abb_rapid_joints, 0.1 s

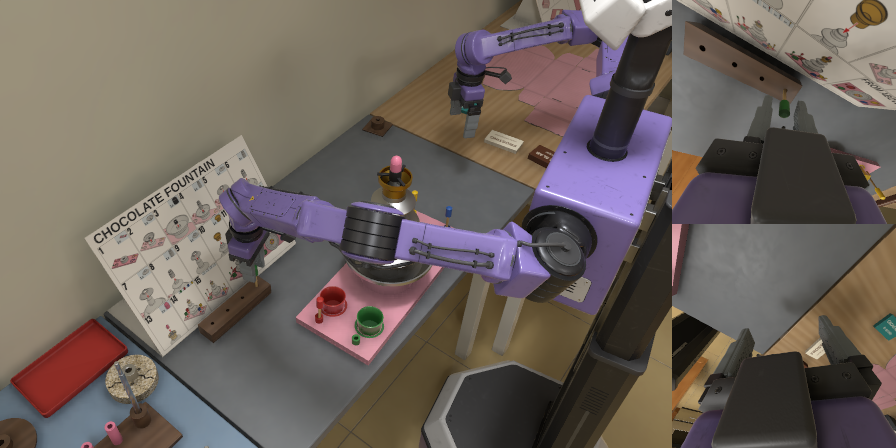R joints 141 76 39 124 -50 -100 32, 410 -319 171, 0 0 -100, 66 -75 0, 94. L joints 110 31 39 63 -30 -75 44, 633 314 94, 3 -4 -100, 16 -99 5, 33. Torso joints 742. Base. Camera 31 993 1116, 36 -61 -71, -87 -50 0
T_ROB_R: MoveAbsJ [141.0,75.8,39.4,123.8,-50.2,-100.4,31.9], vmax, fine, tool0;
T_ROB_R: g_MoveTo 93.6;
T_ROB_L: MoveAbsJ [110.3,31.2,38.5,62.6,-29.8,-74.5,44.3], vmax, fine, tool0;
T_ROB_L: g_MoveTo 33.1;
Set_torso [742.3];
Set_base [0.0,0.0,0.0];

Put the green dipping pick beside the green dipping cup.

T_ROB_R: MoveAbsJ [141.0,75.9,39.4,123.9,-50.2,-100.4,31.9], vmax, fine, tool0;
T_ROB_R: g_MoveTo 94.0;
T_ROB_L: MoveAbsJ [109.8,31.0,38.4,62.6,-30.1,-73.7,44.1], vmax, fine, tool0;
